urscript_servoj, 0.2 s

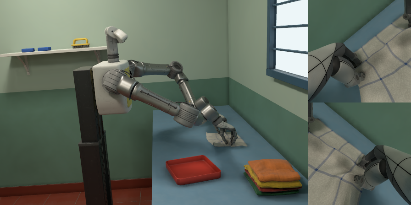R joints 60 24 -83 85 24 -66 87, 696 8 815, 1 0 -100, 100 5 1, 6, tips 17 43 132, 24 63 134, 6 66 134, -11 64 132. L joints 74 50 -114 96 21 -42 109, 692 204 815, 2 0 -100, -100 2 -2, 4, tips 18 -43 132, 24 -62 134, 6 -65 134, -11 -63 131. Torso joints 767. Base. Camera 312 -1725 1482, -2 98 -22, 100 1 -7
servoj([1.0474, 0.4230, -1.4533, 1.4776, 0.4267, -1.1529, 1.5221]) # right
rq_move(240) # right
set_thumb([0.017, 0.043, 0.132]) # right
set_index([0.024, 0.063, 0.134]) # right
set_middle([0.006, 0.066, 0.134]) # right
set_ring([-0.011, 0.064, 0.132]) # right
servoj([1.2948, 0.8696, -1.9923, 1.6839, 0.3665, -0.7386, 1.9068]) # left
rq_move(245) # left
set_thumb([0.018, -0.043, 0.132]) # left
set_index([0.024, -0.062, 0.134]) # left
set_middle([0.006, -0.065, 0.134]) # left
set_ring([-0.011, -0.063, 0.131]) # left
set_torso([0.767])
set_base([0.000, 0.000, 0.0000])

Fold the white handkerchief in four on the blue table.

servoj([1.0483, 0.4246, -1.4523, 1.4798, 0.4283, -1.1539, 1.5210]) # right
rq_move(246) # right
set_thumb([0.016, 0.045, 0.132]) # right
set_index([0.024, 0.061, 0.134]) # right
set_ring([-0.011, 0.062, 0.132]) # right
servoj([1.2967, 0.8702, -1.9928, 1.6864, 0.3692, -0.7402, 1.9053]) # left
rq_move(248) # left
set_thumb([0.016, -0.045, 0.132]) # left
set_middle([0.006, -0.064, 0.134]) # left
set_ring([-0.011, -0.062, 0.131]) # left
set_base([0.000, 0.000, 0.0001])
